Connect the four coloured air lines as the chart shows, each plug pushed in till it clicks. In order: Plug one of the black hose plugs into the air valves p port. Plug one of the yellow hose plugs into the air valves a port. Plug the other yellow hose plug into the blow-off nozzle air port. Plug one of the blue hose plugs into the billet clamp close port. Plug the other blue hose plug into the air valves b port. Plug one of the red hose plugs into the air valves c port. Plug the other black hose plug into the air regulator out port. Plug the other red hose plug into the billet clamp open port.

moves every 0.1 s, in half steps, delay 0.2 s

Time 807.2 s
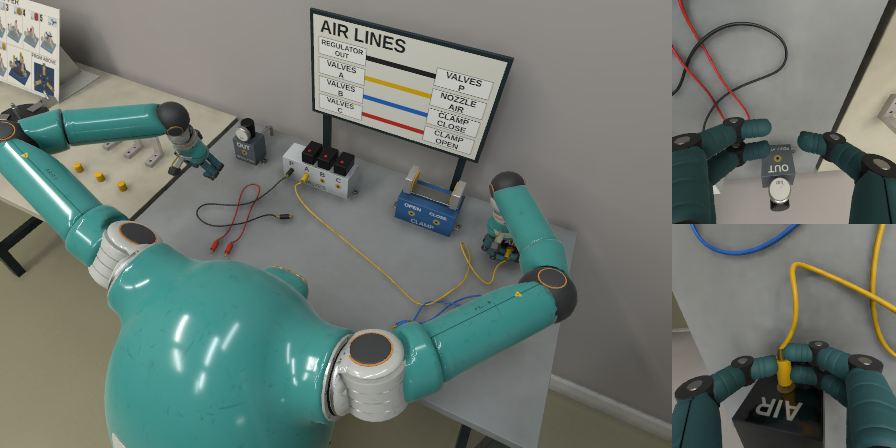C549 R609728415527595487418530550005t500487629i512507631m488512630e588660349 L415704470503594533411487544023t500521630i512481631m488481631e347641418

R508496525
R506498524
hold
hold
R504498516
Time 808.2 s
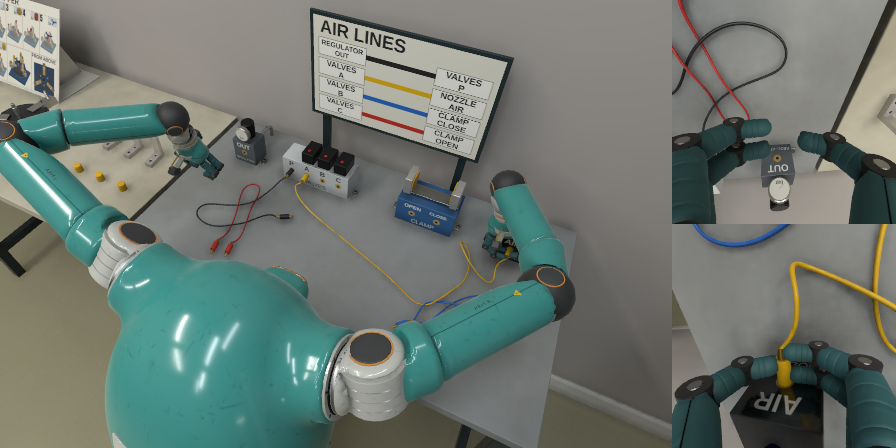C549 R610728416527595488418530549005t500487629i512507631m488512631e588660350 L415704470503594533411487544023t500521630i512481631m488481631e347641418

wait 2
Rm500485491
Rt500512492i500491494m500490494
Rt500501498i500503498m500500498
Rt500494501i500511500m500507500
Rt500492502i500512500m500508500
Rt500492501i500512500m500507500
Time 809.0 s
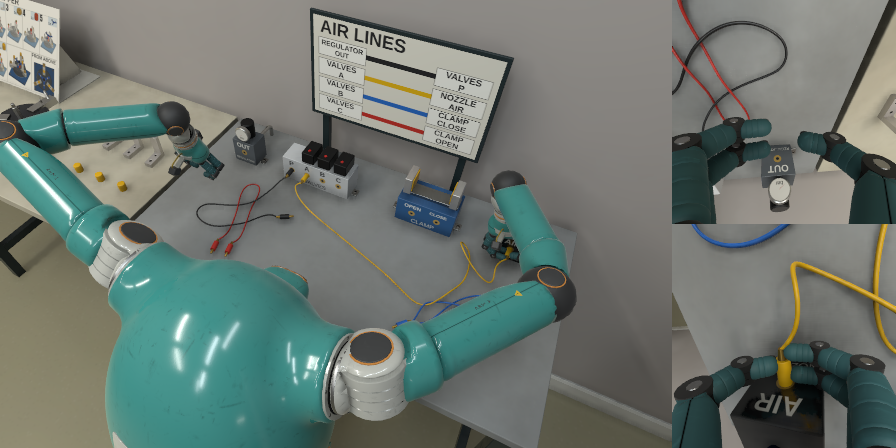C549 R610728416527596488418529549007t500486629i512509630m488513630e588660349 L415705470503594533411487544023t500521630i512481631m488481631e347641418

R500500500500500500500t500496500i500506500
Rt500499499i500501500m500501500
R498496501
R494480501t500501500m500499500
R487464497e501476493
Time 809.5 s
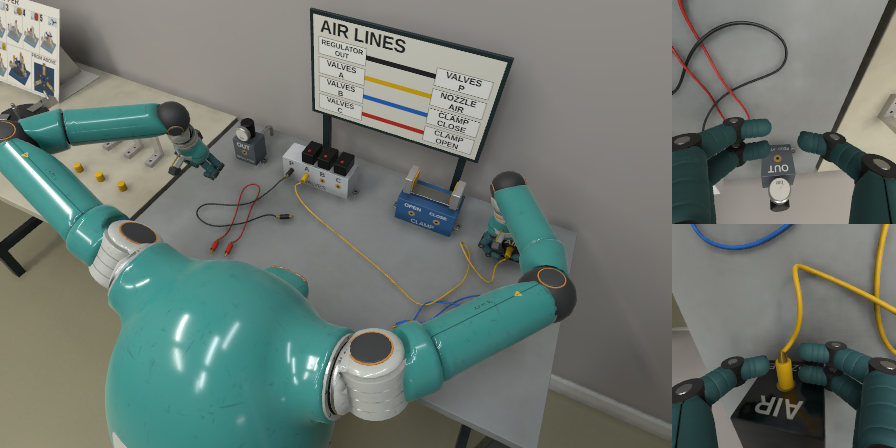C549 R610728416527596488418529549024t500479629i512520630m488520630e588661349 L415705470503594533411487544023t500521630i512481631m488481631e347641418

R481458489507498501500e509470473
R480458479516496501500
R481466467528494502500
R482472455537494502500
R479476441530492501500
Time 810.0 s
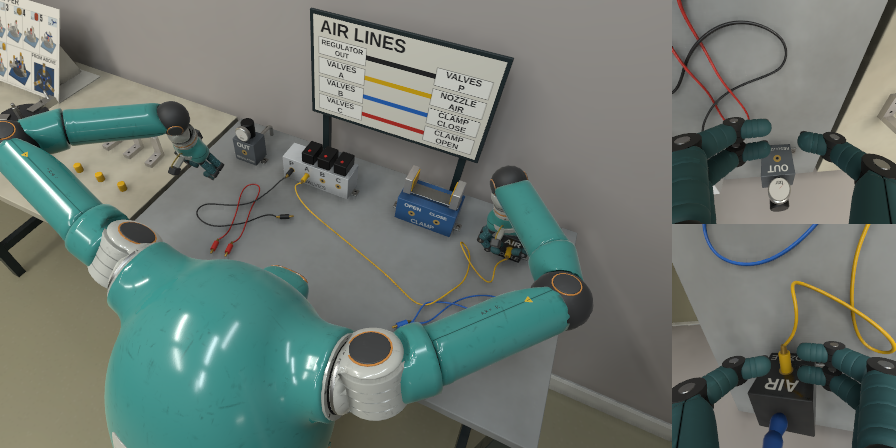C549 R606719413527596497417525550022t500480629i512519630m488519630e590655343 L415705470503594533411487544023t500521630i512481631m488481631e347641418

R477480433519492502500
R482486442514492502500
R488490454514494502500
R492492466512496501500
R492492475507498501500
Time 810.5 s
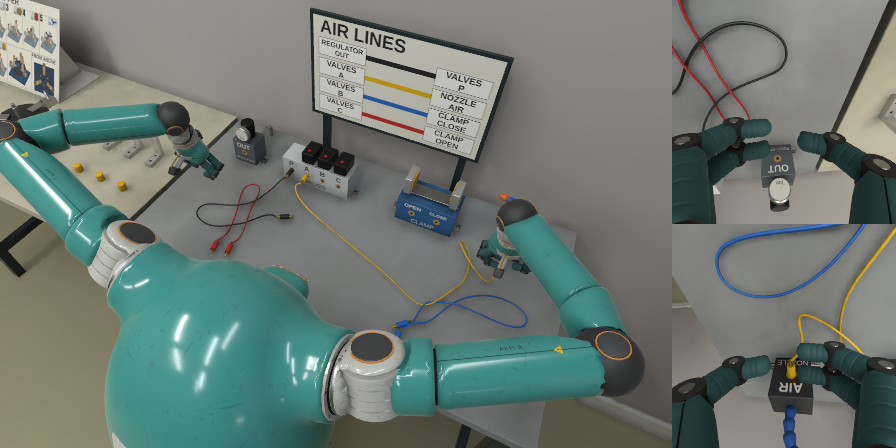C549 R600713399526594520413514548022t500480629i512519630m488519630e594649315 L415705470503594533411487544023t500521630i512481631m488481631e347641418

R494494488
R498498496
hold
hold
B499501500
B494505500
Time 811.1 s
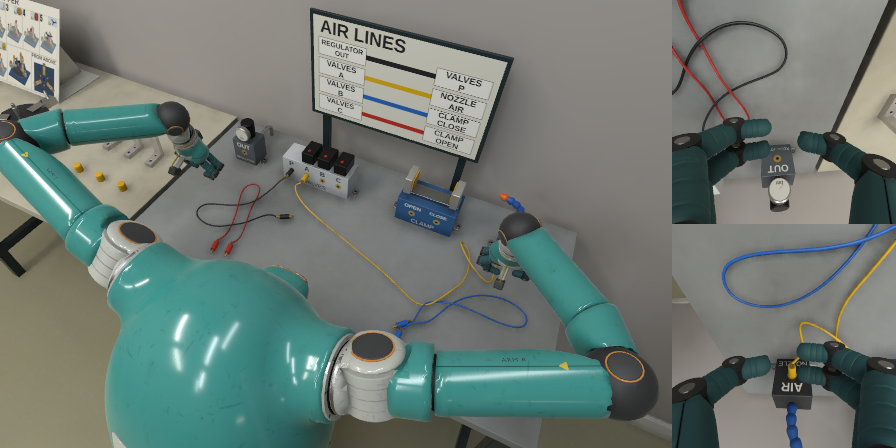C549 R599712394525593525413511547022t500480629i512519630m488519630e593646306 L415705470503594533411487544023t500521630i512481631m488481631e347641418

B486512500
B476520500
B469526500
B466530500
B466529500
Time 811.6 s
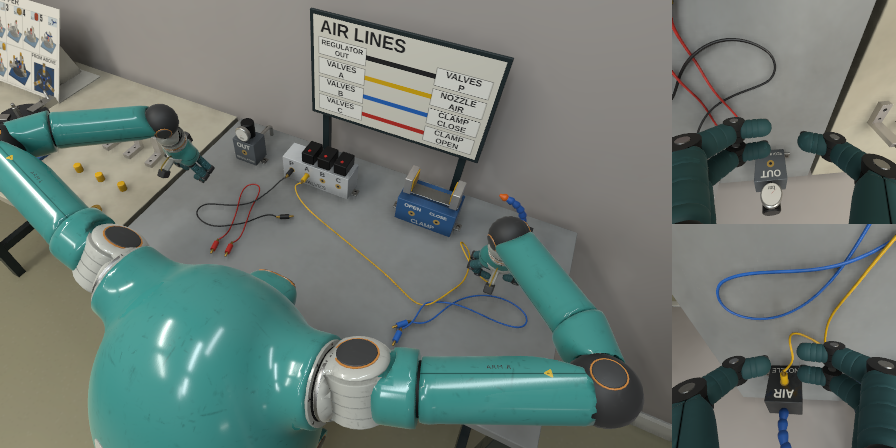C549 R591712391525594525413511547022t500480629i512519630m488519630e586646304 L407705467502594533411487544023t500521630i512481631m488481631e340641416

B470525500
B478518500
B489510500
hold
hold
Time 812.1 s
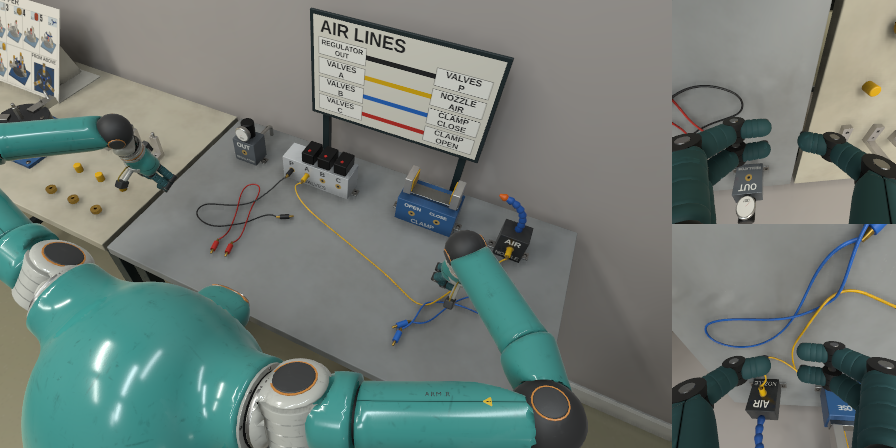C549 R571711383526593525413511547022t500480629i512519630m488519630e566646296 L387704459503594533411488544023t500521630i512481631m488481631e320641407

hold
hold
hold
hold
hold
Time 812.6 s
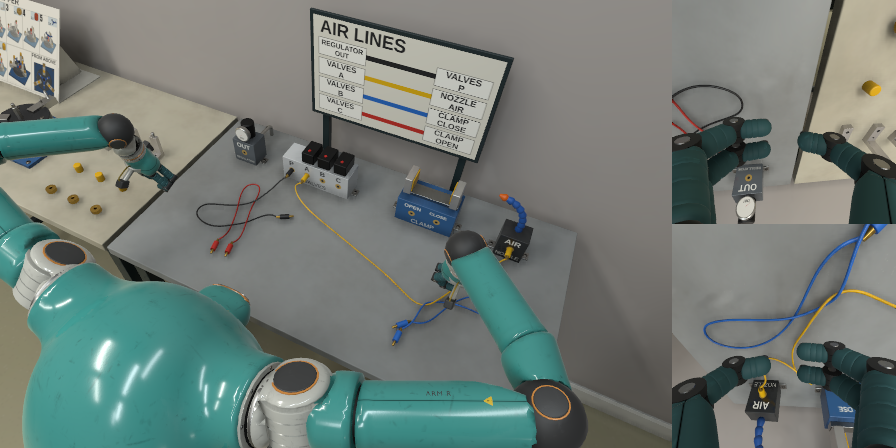C549 R572712383525593525413511547022t500480629i512519630m488519630e565646295 L387704459503594533411487544023t500521630i512481631m488481631e319641407

hold
hold
hold
R485500492500502500500
R472502485501506502500
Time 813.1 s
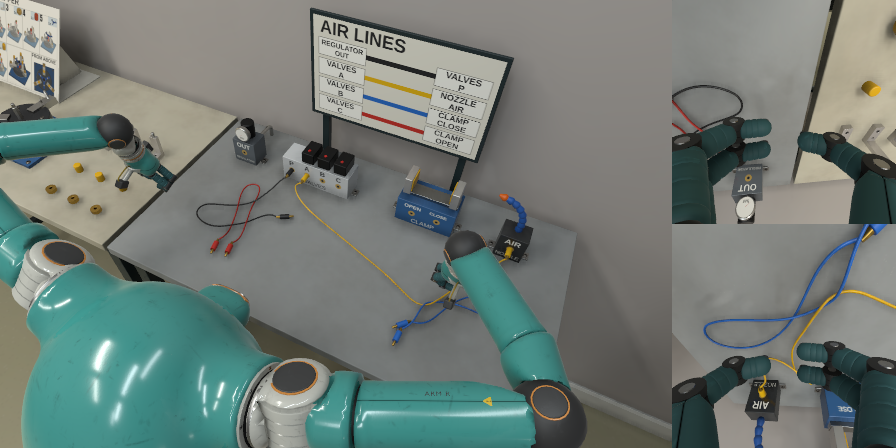C549 R571712383525593525413511547022t500480629i512519630m488519630e565646295 L387705459503594533411487544023t500521630i512481631m488481631e319641407

R469502482505522506500
R471502483511538512500
R471504483513550516500
R471504483514558518500
R471504483514560518500
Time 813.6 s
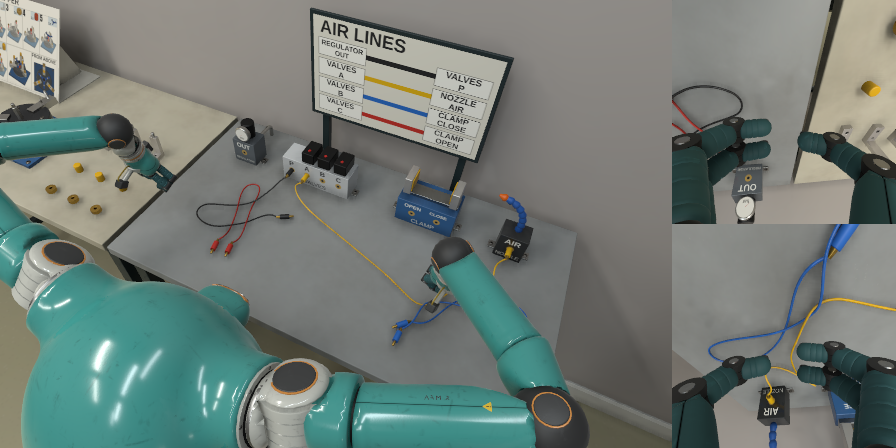C549 R565712379525594525424503565022t500480629i512519630m488519630e565645293 L387705459503594533411487544023t500521630i512481631m488481631e319641407

R472504485514560520500
R472504485514560520500
R475504486514560518500
R477504485512560519500
R475504486513560520500
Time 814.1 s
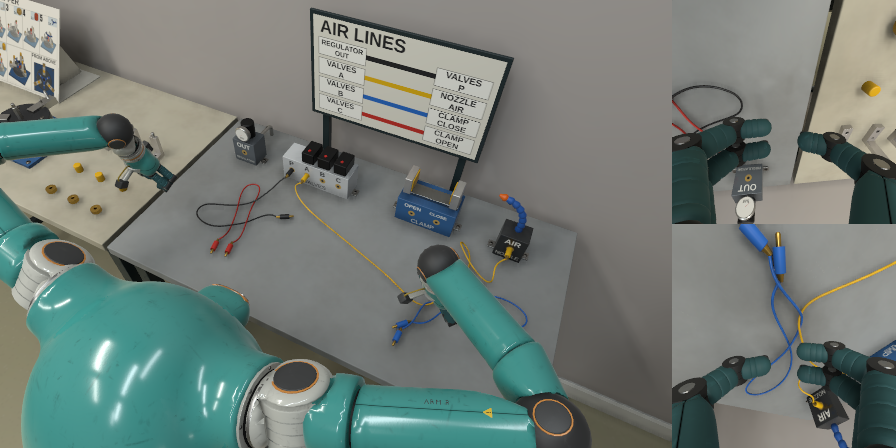C549 R557713375523594524470483594022t500480629i512519630m488519630e564645291 L387705459503594533411487544023t500521630i512481631m488481631e319641407

R476506488514560518500
R478506487514562518500
R476506488512562519500
R478506487512560519500
R478506488513560516500
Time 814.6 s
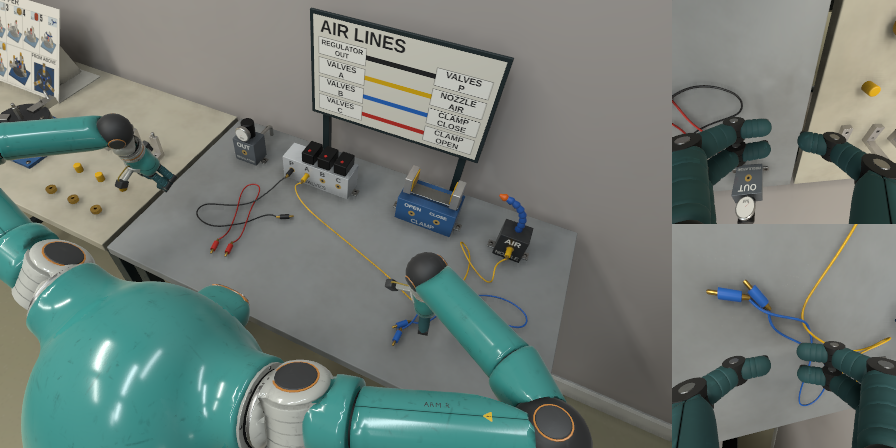C549 R550715372521595524529471591022t500480629i512519630m488519630e564644289 L387705459503594533411487544023t500521630i512481631m488481631e319641407

R478506488513562516500
R478508488511562517500e498498501
R478508488509560518500e499492503
R479508490509560518500e501496502
R481506489509562518500e502502499
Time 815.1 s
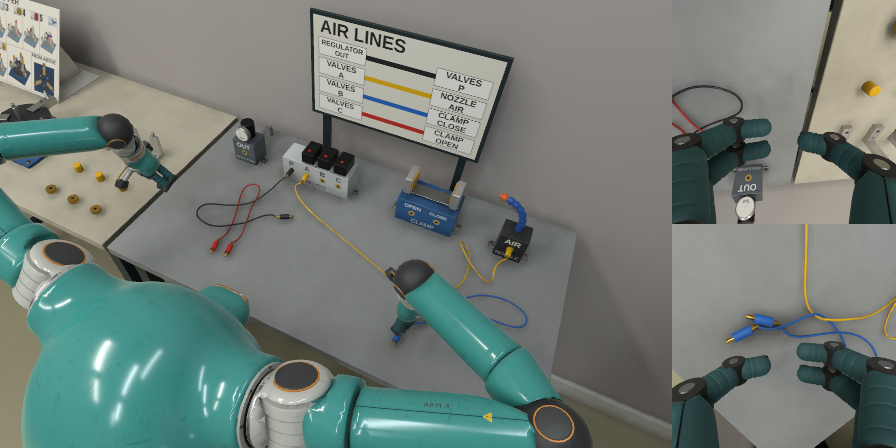C549 R544717368520595522576471557022t500480629i512519630m488519630e564644289 L387705459503594533411487544023t500521630i512481631m488481631e319641407

R481512489505562520500
R482510491504562521500
R482512491504562521500
R482514491504560516500
R483514493505558513500
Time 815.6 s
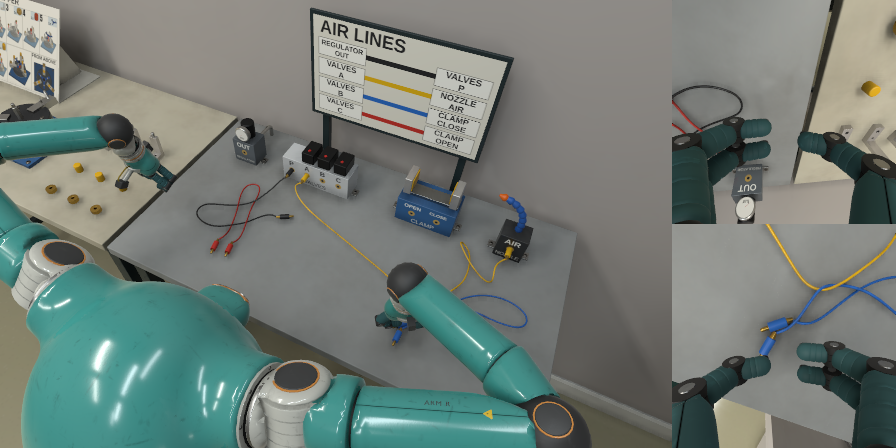C549 R539719366515597519599484504022t500480629i512519630m488519630e564645290 L387705459503594533411487544023t500521630i512481631m488481631e319641407

R486514494505554511500
R490514494506546508500
R492516497505536506500
R495520498504522504500
R497522499
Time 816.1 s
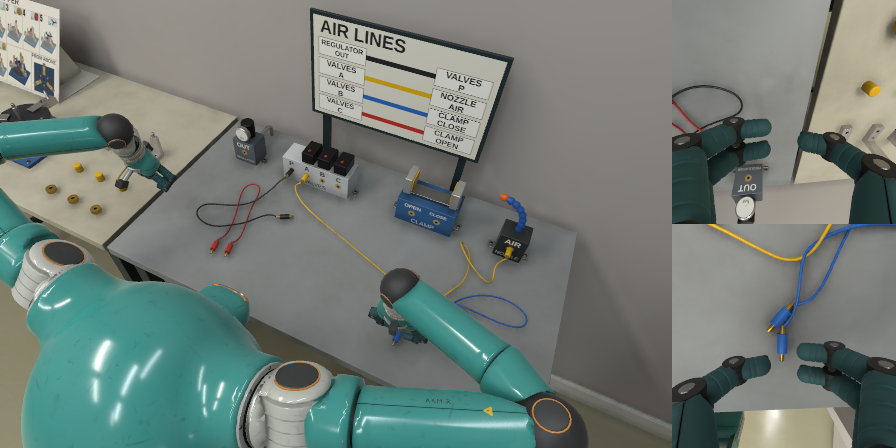C549 R535723364513598517590495456022t500480629i512519630m488519630e565647291 L387705459503594533411487544023t500521630i512481631m488481631e319641407

R498514501500502500500
hold
R500500500
hold
R500502500498500501500
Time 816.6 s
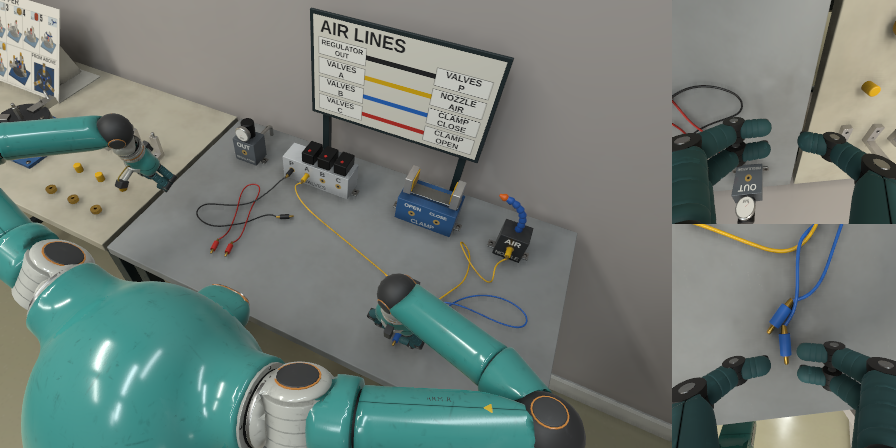C549 R535726364513598517587497450022t500480629i512519630m488519630e566650293 L387705459503594533411487544023t500521630i512481631m488481631e319641407

R504512504487498509500
R507522510478496518500
R506526512478496518500
R505526509482496514500
R503522505488498508500e504510521
R503520501
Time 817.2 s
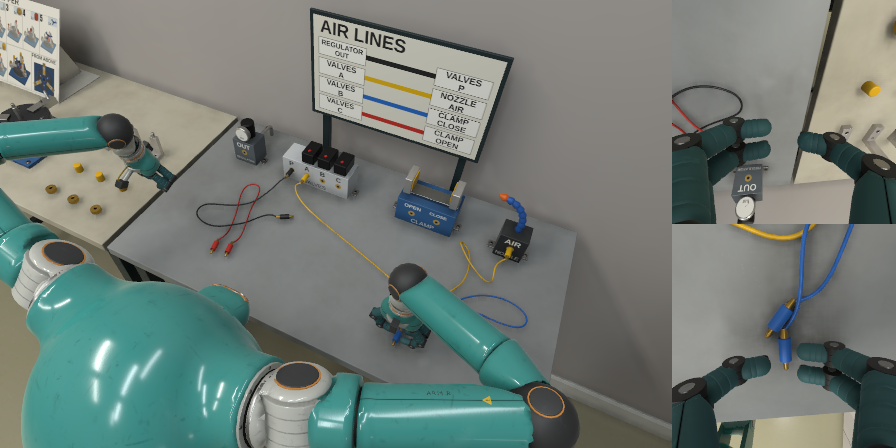C549 R536730365503600505588499452022t500480629i512519630m488519630e567653298 L387705459503594533411487544023t500521630i512481631m488481631e319641407

R500514500
R500512500
R502508504
R504504507
R505502509
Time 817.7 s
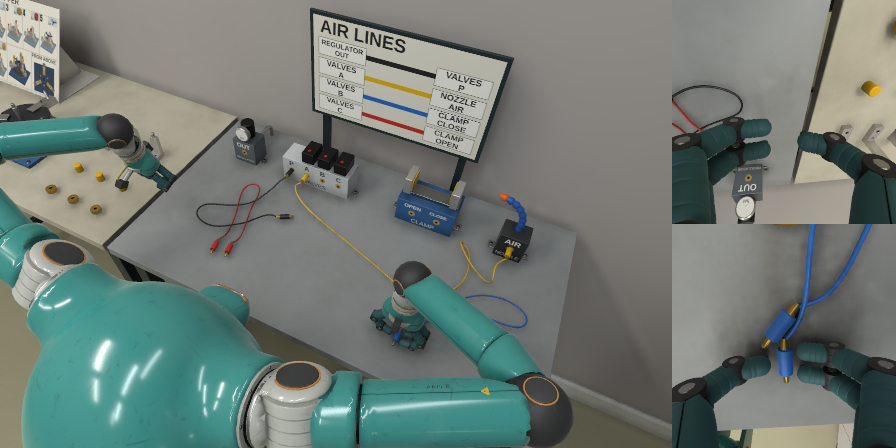C549 R536735365500600500588500453022t500480629i512519630m488519630e567655301 L387705459503594533411487544023t500521630i512481631m488481631e319641407

R505502509
R504502507
R502502504
R500502500
Rt500504500i500496500m500496500
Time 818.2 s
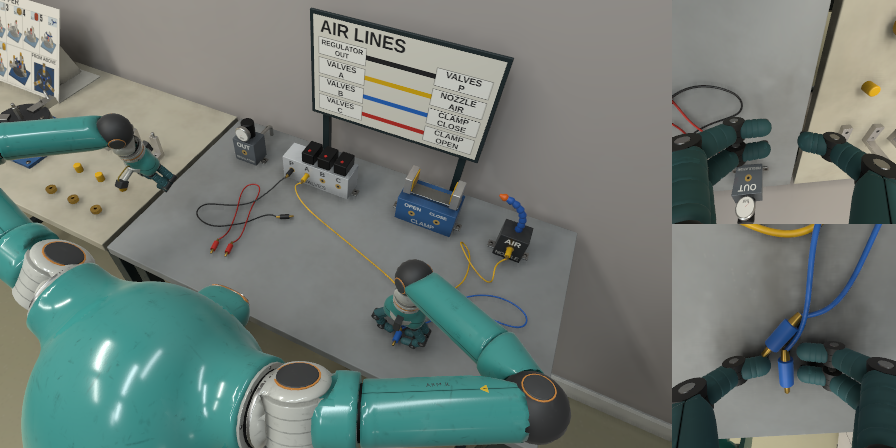C549 R537736367500600500588500453022t500480629i512519630m488519630e567657302 L387705459503594533411487544023t500521630i512481631m488481631e319641407

Ri500495500m500495500
Rt500504500
Rt500503500i500495500m500495500
Rt500503500i500496500m500496500
Rt500503500i500496500m500496500
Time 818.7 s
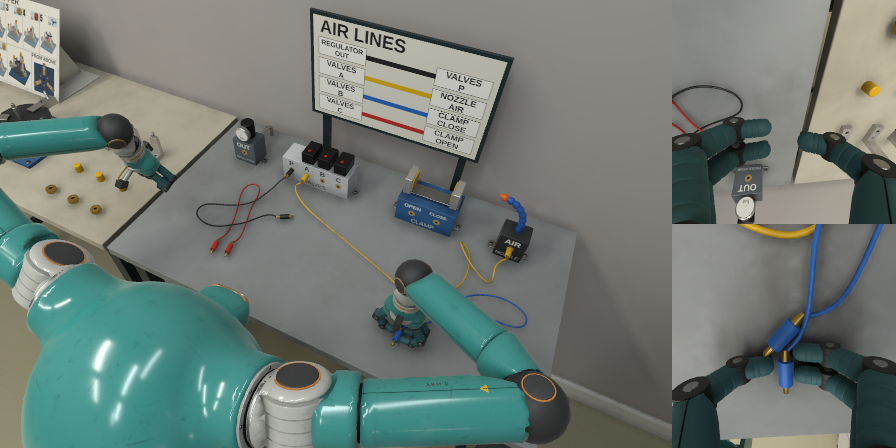C549 R537736367500600500588500453015t500483629i512515630m488515630e567657302 L387705459503594533411487544023t500521630i512481631m488481631e319641407

Rt500499500i500496500m500498500
Rt500498500i500495500m500501500
Ri500495500
Ri500495500
Ri500495500
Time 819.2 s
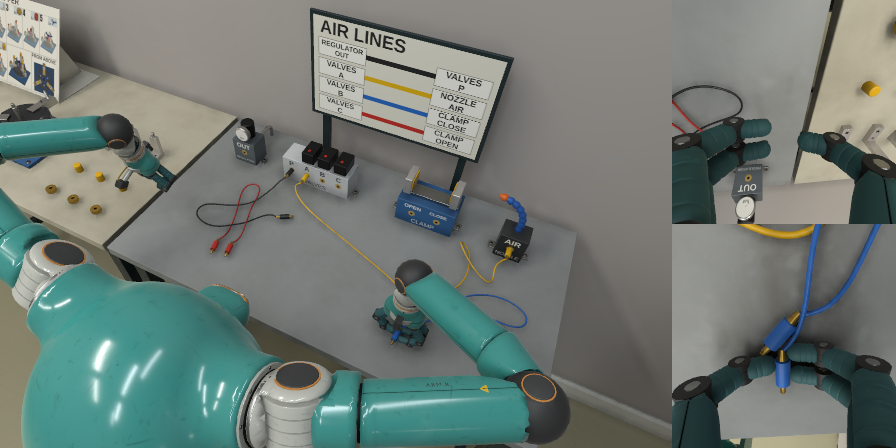C549 R537736367500600500588500453010t500484629i512510630m488512630e567657302 L387705459503594533411487544023t500521630i512481631m488481631e319641407

Rt500501500i500500501
Rt500504499i500499499m500498500
Rt500506498i500498498m500497499
Rt500507497i500497498m500496498
Ri500496498m500496498
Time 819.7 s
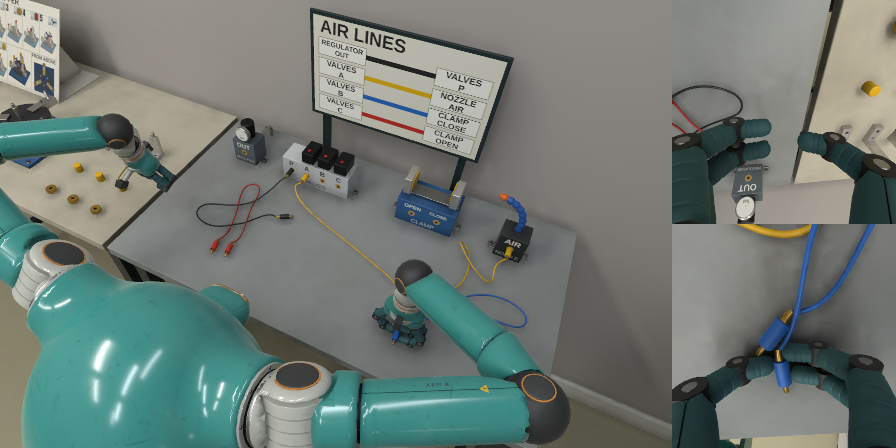C549 R537736367500600500588500453010t500483629i512507631m488513630e567657302 L387705459503594533411487544023t500521630i512481631m488481631e319641407

hold
hold
hold
hold
hold
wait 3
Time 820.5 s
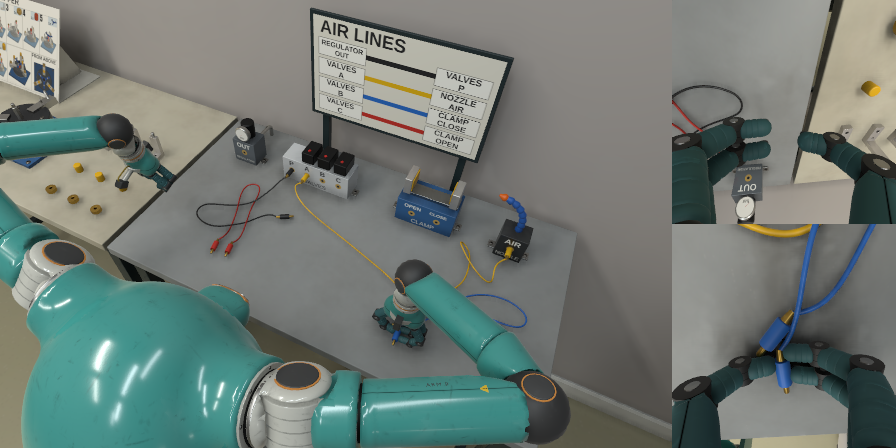C549 R537736367500600500588500453008t500485629i512507630m488513630e567657302 L387705459503594533411487544023t500521630i512481631m488481631e319641407

R500492500
R500482500t500510495i500492496m500492497
R500470500t500515491i500488493m500488494
R500464500500498500500t500518488i500486491m500486492
R498462505502490499500i500485491m500486492
R496462509505480497500
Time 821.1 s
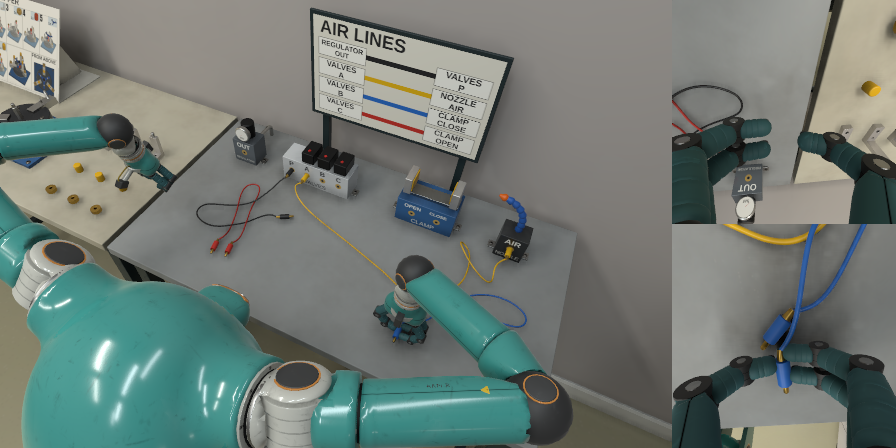C549 R537731367500600500588500453006t500486629i512507630m488512630e567655302 L387705459503594533411487544023t500521630i512481631m488481631e319641407

R492468511507464492500t500517489
R490478512510448488500
R491484513512440485500
R493486513513438482500
R491488513512438480500
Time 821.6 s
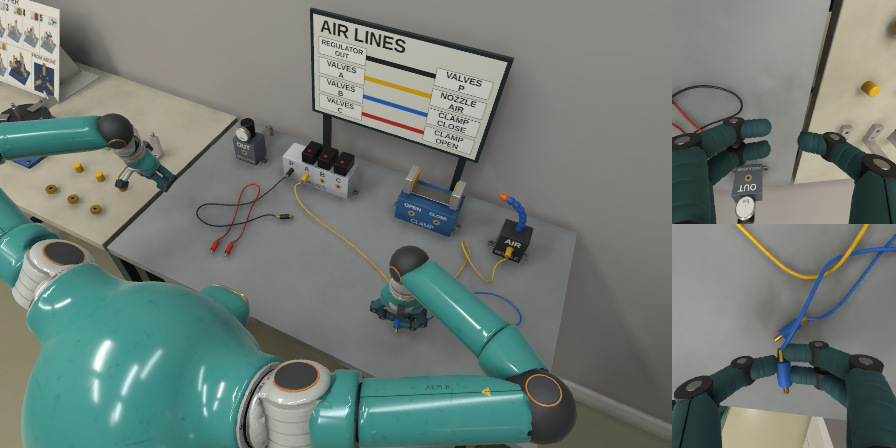C549 R535723370505600507598496483005t500487629i512507630m488512630e567652301 L387705459503594533411487544023t500521630i512481631m488481631e319641407

R491490513511440481500
R492490515506440481500e499492503
R492490515503438480500
R491490518500436482500
R491492518497436481500
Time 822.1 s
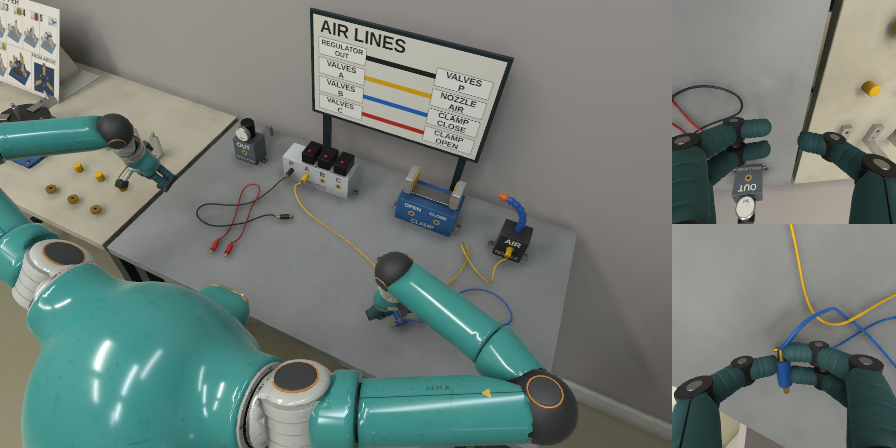C549 R534720374514597522590478538005t500487629i512507630m488512630e566650300 L387704459503594533411487544023t500521630i512481631m488481631e319641407

R491492518495438482500
R491492518492438484500
R491492518492438484500
R491494518492438484500
R491494518492436484500e498494519
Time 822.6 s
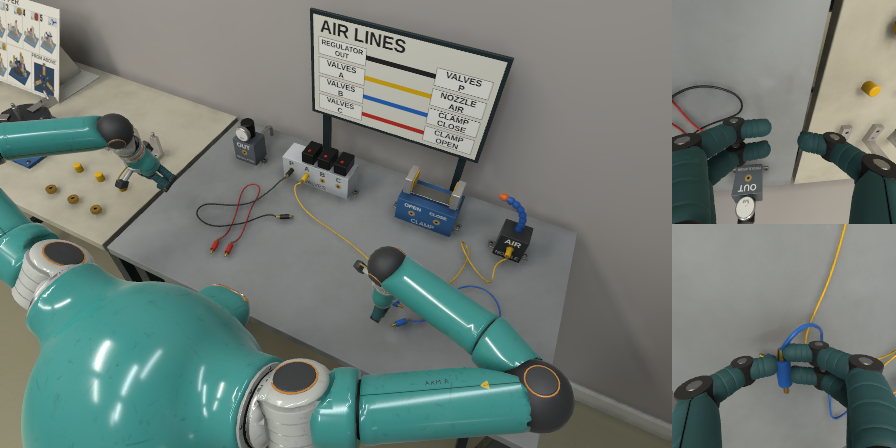C549 R531718379515595526549470581005t500487629i512507630m488512630e567651304 L387705459503594533411487544023t500521630i512481631m488481631e319641407

R491494518494436483500
R492494520494438483500
R492494520494438483500
R490494521494436483500
R490494521493436481500
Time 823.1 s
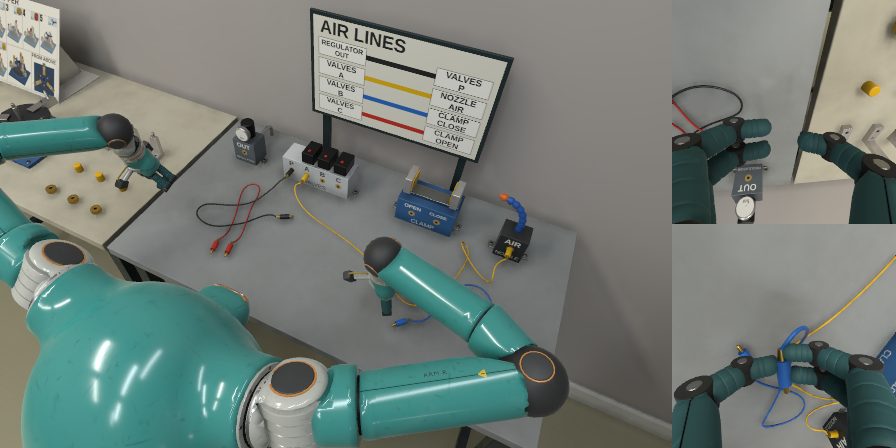C549 R529716385514595528491473596005t500487629i512507630m488512630e566650309 L387705459503594533411487544023t500521630i512481631m488481631e319641407

R490496521495438480500
R488496522495438482500
R488496522494440483500e497496521
R489496523494442483500e497494524
R491496522496450484500e496496522
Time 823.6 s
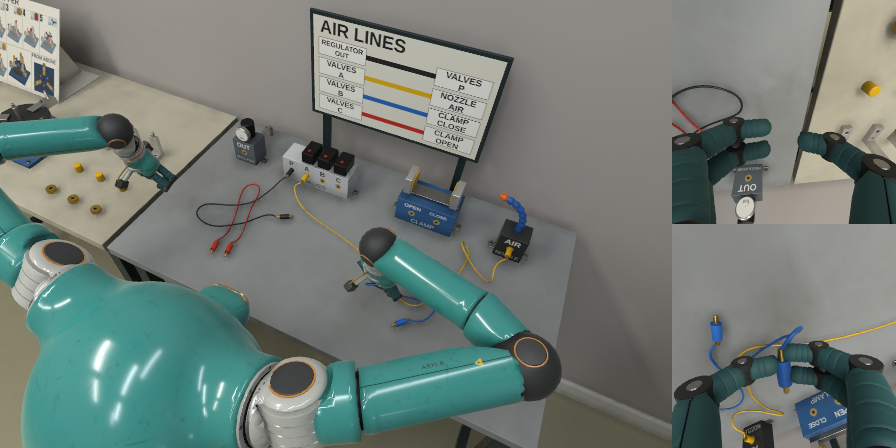C549 R526715390512595530436484575005t500487629i512507630m488512630e566651314 L387705459503594533411487544023t500521630i512481631m488481631e319641407

R491498518495458487500
R489498519497472490500
R490500521498486496500
R494500514499494498500
R498500505
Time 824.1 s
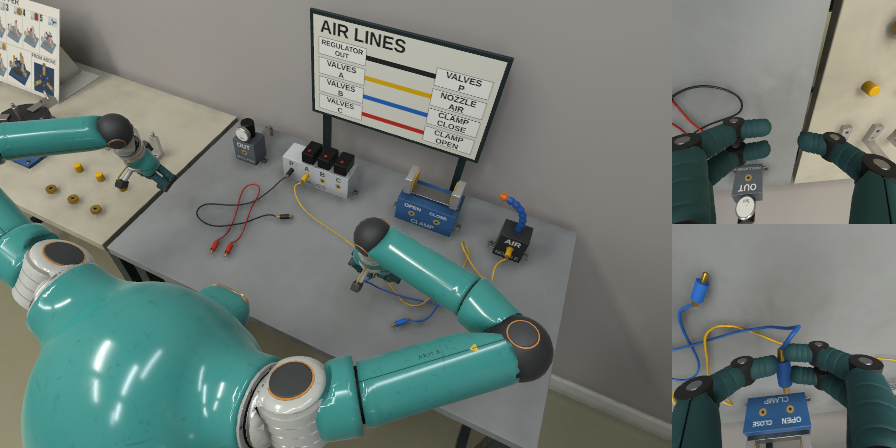C549 R524714396512594531411496546005t500487629i512507630m488512630e565650321 L387704459503594533411487544023t500521630i512481631m488481631e319641407

hold
hold
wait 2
B503498500
B510492500
B519483500
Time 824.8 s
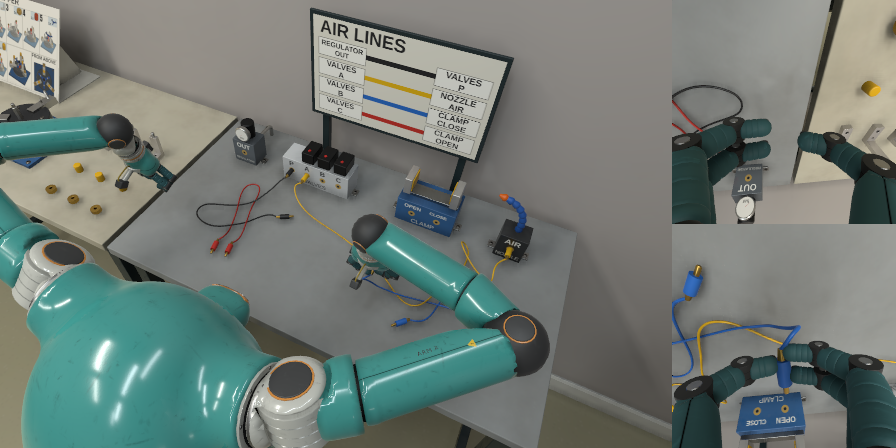C549 R523714397512594531411497545005t500487629i512507630m488512630e565651323 L387705459503594533411487544023t500521630i512481631m488481631e319641407

B528476500
B534471500
B535471500
B531473500
B525479500
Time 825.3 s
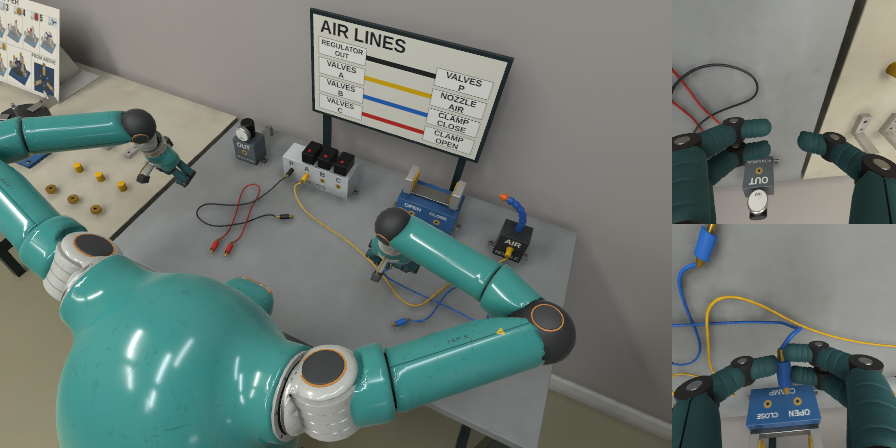C549 R537714403512594531411497545005t500487629i512507630m488512630e578651328 L401705465503594533411487544023t500521630i512481631m488481631e333641413

B515487500
hold
hold
hold
hold
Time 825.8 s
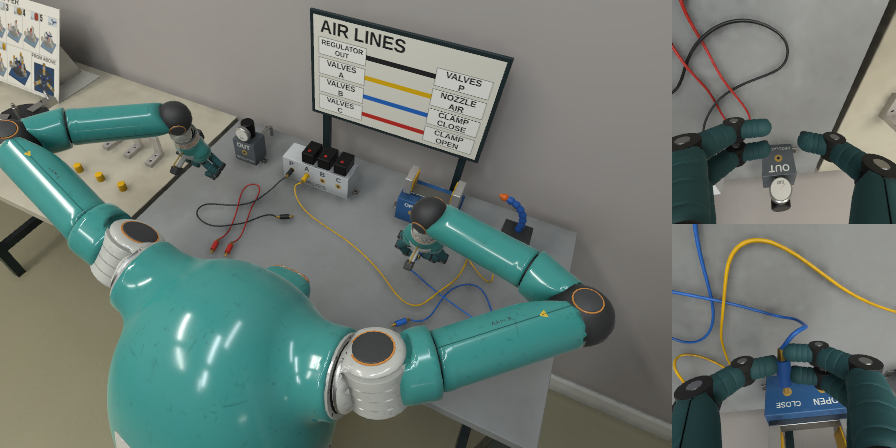C549 R551715409512595530411496545005t500487629i512507630m488512630e592651334 L415705471502594533411487544023t500521630i512481631m488481631e346641418

hold
hold
hold
hold
hold
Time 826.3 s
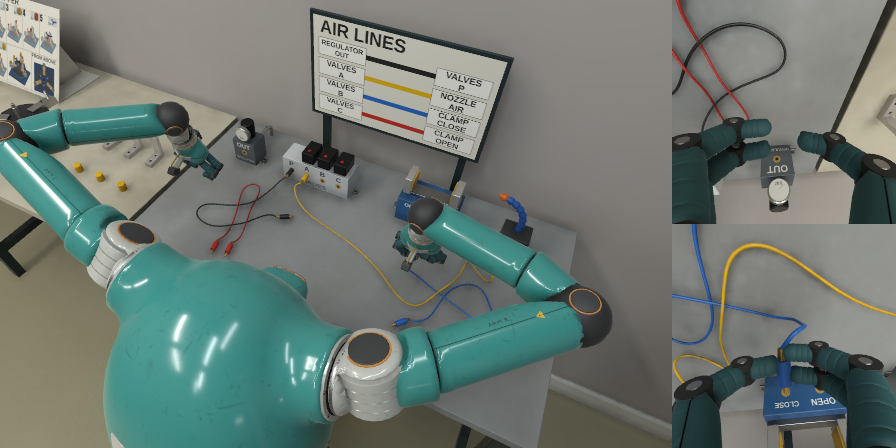C549 R550714408512595530411497545005t500487629i512507630m488512630e591651334 L414705470503594533411487544023t500521630i512481631m488481631e346641418

hold
hold
R510502520492502506500
R521508541486502512500
R532522562484504513500
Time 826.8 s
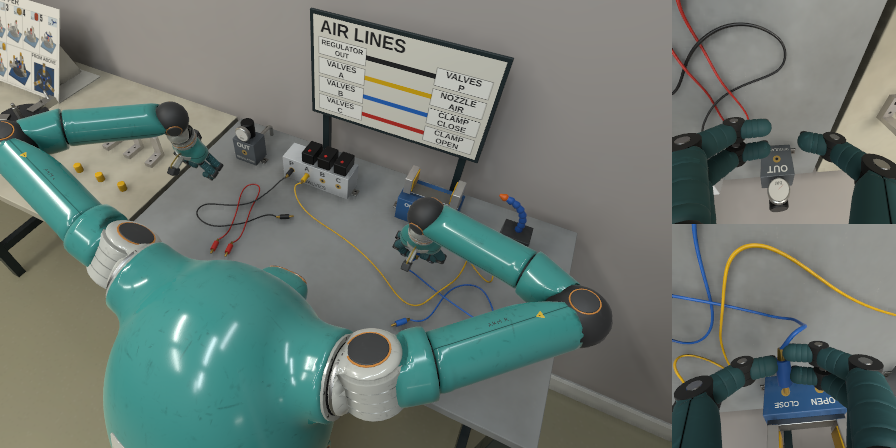C549 R550714408512594531411497545005t500487629i512507630m488512630e591651334 L414705470503594533411487544023t500521630i512481631m488481631e346641418

R538536575486506512500
R536538571481504516500
R532532558474502520500
R524526546476500519500
R519524537482500514500
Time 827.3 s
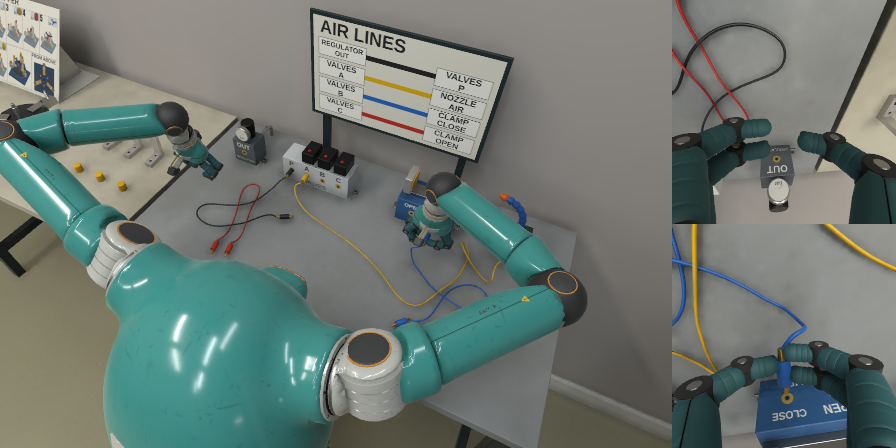C549 R558721423501599515413493549005t500487629i512507630m488512630e588657346 L414705470503594533411487544023t500521630i512481631m488481631e346641418

R514520529488500508500
R511516521
R506510512
hold
hold
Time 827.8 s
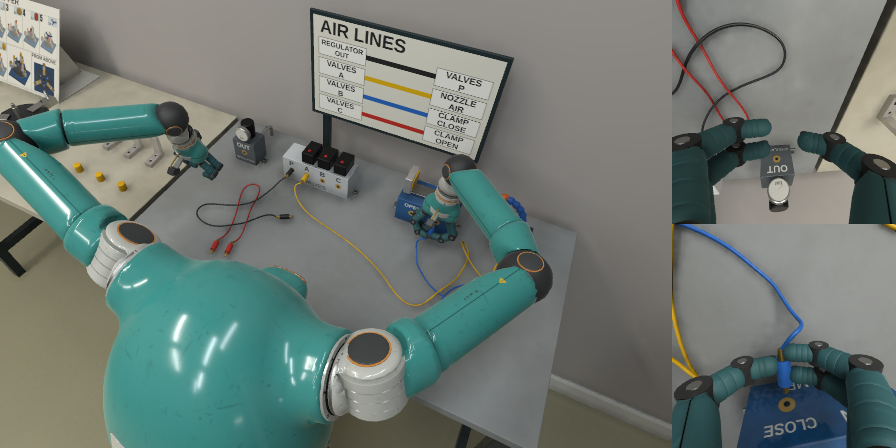C549 R562727432489599499414491550005t500487629i512507630m488512630e582662359 L414705470503594533411487544023t500521630i512481631m488481631e346641418

hold
R505500506504500498500
R509502513507498496500
R510502515
R507500514
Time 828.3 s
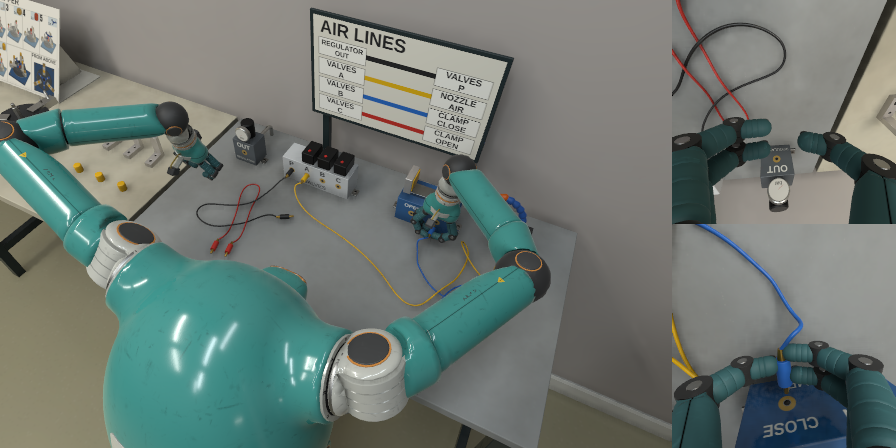C549 R563728433490599501414491550005t500487629i512507630m488512630e581663359 L414705470503594533411487544023t500521630i512481631m488481631e346641418

R507498514
R506498512e492492511
R507498514
R507496519
R507498519
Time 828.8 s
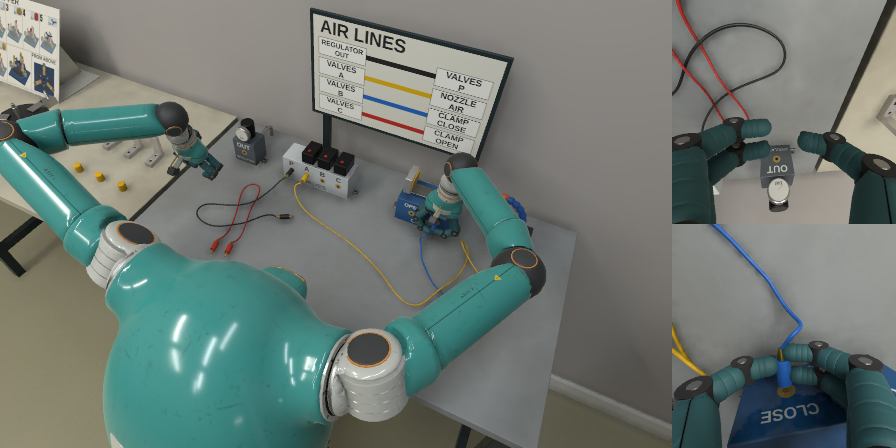C549 R565728436491600502413491549005t500487629i512507630m488512630e580663361 L414704470503594533411487544023t500521630i512481631m488481631e346641418

R510496520
R512496523
R513496525
hold
hold
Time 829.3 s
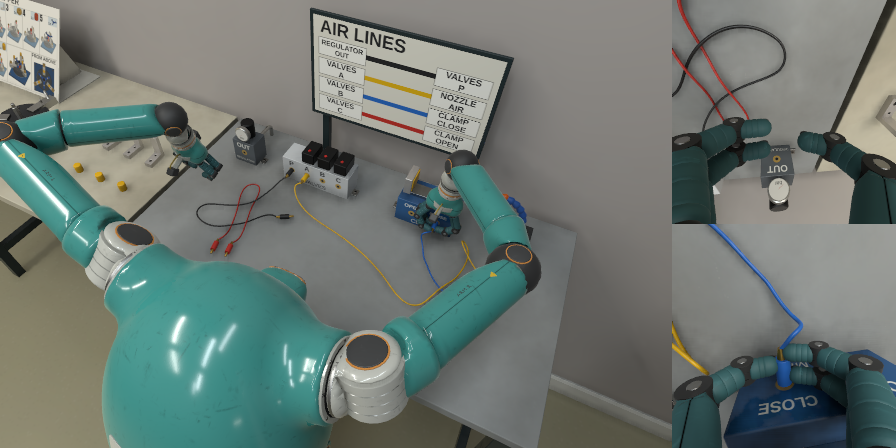C549 R566728438491600502413491549005t500486629i512507630m488511630e578663364 L414704470503594533411487544023t500521630i512481631m488481631e346641418

R507498514
R504498507
R502500504
R501500502
R500500500
